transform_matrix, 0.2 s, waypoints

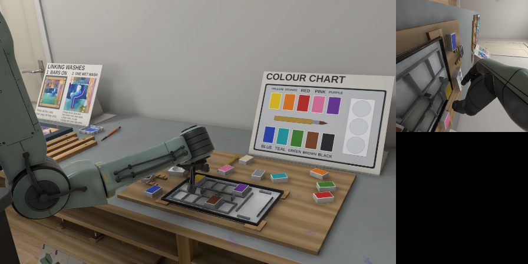R 546 -210 883, 75 -25 -61, 34 94 2, 32, tips 19 21 149, 19 93 150, 8 52 84, -13 49 76. Camera -428 -471 1348, 91 23 -33, 21 -97 -8
matrix: -0.568 0.335 0.751 0.546 0.219 0.942 -0.254 -0.210 -0.793 0.020 -0.609 0.883; gripper: 0.032; thumb: 0.019 0.021 0.149; index: 0.019 0.093 0.150; middle: 0.008 0.052 0.084; ring: -0.013 0.049 0.076

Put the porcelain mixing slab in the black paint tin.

matrix: -0.582 0.271 0.766 0.573 0.181 0.962 -0.203 -0.191 -0.793 0.020 -0.609 0.890; gripper: 0.047; thumb: 0.019 0.009 0.149; index: 0.019 0.103 0.150; middle: 0.007 0.052 0.088; ring: -0.013 0.048 0.079
